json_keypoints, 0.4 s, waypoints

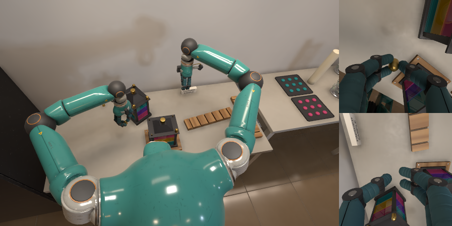R 505 -244 244, 0 1 -100, -100 8 0, 12, tips 0 -15 145, 12 14 146, -12 14 146. L 418 93 159, 0 1 -100, 49 -87 0, 8, tips 0 13 145, 12 -11 146, -12 -13 146. Base. Camera -148 50 953, 56 -19 -80, -28 -96 3
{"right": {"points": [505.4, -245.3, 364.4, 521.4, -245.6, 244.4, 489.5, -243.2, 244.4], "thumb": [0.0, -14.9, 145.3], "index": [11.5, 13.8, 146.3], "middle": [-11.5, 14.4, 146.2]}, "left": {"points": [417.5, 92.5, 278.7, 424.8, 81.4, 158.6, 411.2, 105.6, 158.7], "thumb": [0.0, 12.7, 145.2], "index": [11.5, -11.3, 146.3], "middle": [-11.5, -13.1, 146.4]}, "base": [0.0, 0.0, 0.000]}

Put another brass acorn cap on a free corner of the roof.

{"right": {"points": [505.1, -245.7, 364.3, 521.2, -245.9, 244.3, 489.1, -243.5, 244.3], "thumb": [0.0, -15.0, 145.3], "index": [11.5, 13.5, 146.3], "middle": [-11.5, 14.8, 147.2]}, "left": {"points": [393.0, 5.9, 318.7, 397.4, -1.6, 198.6, 387.7, 15.9, 198.8], "thumb": [0.0, 7.3, 143.2], "index": [11.5, -7.3, 145.3], "middle": [-11.5, -7.7, 144.5]}, "base": [-0.1, -0.1, 0.000]}
